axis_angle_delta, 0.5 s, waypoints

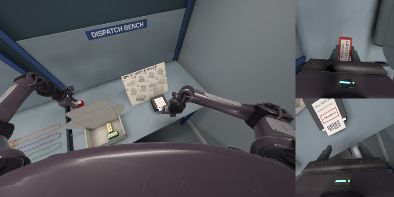R 411 -166 130, 21 0 -98, -2 -100 0, 87. L 491 505 149, 7 -20 -98, -94 -34 0, 34. Base. Camera 128 0 790, 53 -2 -85, -3 -100 0

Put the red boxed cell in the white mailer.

right position: -0.1 0.0 0.0; rotation: 0.31 -0.94 -0.11 0.1
left position: -0.1 0.0 0.1; rotation: 0.27 -0.96 -0.12 0.1; gripper: 2.8
base: -6.2 4.0 15.8
